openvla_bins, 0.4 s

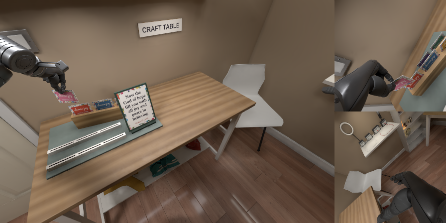R 398 -21 290, -5 -24 97, 90 41 15, 96, tips 15 -12 123, 21 106 124, 4 106 125, -13 107 122, -28 104 102. L -440 -89 554, -22 68 70, 9 73 -68, 0, tips 16 -39 124, 18 -50 125, 6 -45 63, -10 -43 56, -22 -42 51. Base. Camera 537, -2 -74 -67

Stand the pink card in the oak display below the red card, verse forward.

128 128 128 128 128 128 255 128 128 128 128 128 128 128 128 128 128 128 128 128 128 128 121 122 142 125 86 89 0 128 128 128 128 128 128 128 128 128 128 128 128 128 128 128 128 128 128
